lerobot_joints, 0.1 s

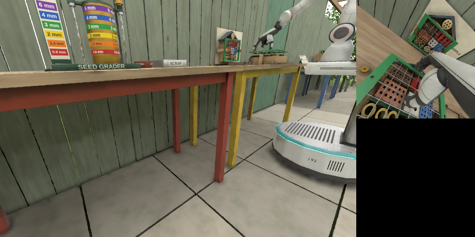R joints 5 -9 130 -5 23 -6, 560 -21 916, 5 0 -100, 100 -8 4, 107, tips 21 4 177, 33 131 178, 9 132 178, -14 61 79, -31 59 72. Torso joints 399. Base. Camera -27 1587 807, 70 -63 -33, -67 -74 -2
{"j1.pos": 5.0, "j2.pos": -9.3, "j3.pos": 129.7, "j4.pos": -5.2, "j5.pos": 23.1, "j6.pos": -6.4, "grip.pos": 78, "thumb_x.pos": 21.0, "thumb_y.pos": 3.7, "thumb_z.pos": 176.8, "index_x.pos": 33.3, "index_y.pos": 131.5, "index_z.pos": 178.2, "middle_x.pos": 9.1, "middle_y.pos": 131.9, "middle_z.pos": 178.0, "ring_x.pos": -14.0, "ring_y.pos": 61.2, "ring_z.pos": 79.2, "little_x.pos": -31.3, "little_y.pos": 59.4, "little_z.pos": 72.3, "t1.pos": 399.2, "forward.pos": 0.0, "left.pos": 0.0, "turn_left.pos": 0.0}

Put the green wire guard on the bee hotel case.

{"j1.pos": 5.0, "j2.pos": -9.3, "j3.pos": 129.7, "j4.pos": -5.2, "j5.pos": 23.2, "j6.pos": -6.5, "grip.pos": 67, "thumb_x.pos": 21.6, "thumb_y.pos": 31.6, "thumb_z.pos": 176.0, "index_x.pos": 32.4, "index_y.pos": 116.7, "index_z.pos": 179.2, "middle_x.pos": 8.3, "middle_y.pos": 117.0, "middle_z.pos": 177.0, "ring_x.pos": -14.2, "ring_y.pos": 61.6, "ring_z.pos": 78.9, "little_x.pos": -30.7, "little_y.pos": 59.3, "little_z.pos": 72.4, "t1.pos": 399.3, "forward.pos": 0.0, "left.pos": -0.1, "turn_left.pos": 0.0}
